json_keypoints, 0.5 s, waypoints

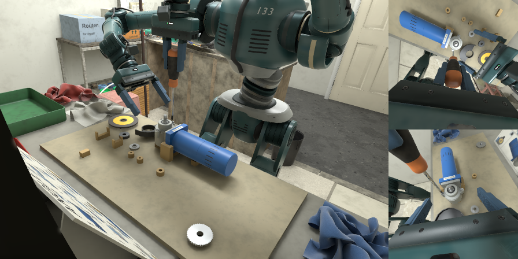R 395 -107 136, -1 77 -64, 100 1 0, 110. L 356 -62 253, 0 0 -100, 19 -98 0, 29. Base. Camera 875 405 438, -71 -52 -47, -62 78 7
{"right": {"points": [395.9, -199.1, 213.0, 329.9, -107.8, 136.1, 459.6, -106.2, 136.1]}, "left": {"points": [356.4, -62.5, 372.7, 361.0, -86.2, 252.7, 351.6, -38.2, 252.8]}, "base": [0.0, 0.0, 0.000]}

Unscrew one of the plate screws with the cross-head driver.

{"right": {"points": [396.4, -198.4, 213.7, 330.2, -107.9, 136.1, 459.9, -106.4, 135.5]}, "left": {"points": [356.2, -62.5, 373.1, 348.7, -68.6, 253.1, 364.0, -55.7, 253.2]}, "base": [0.1, -0.2, 0.000]}
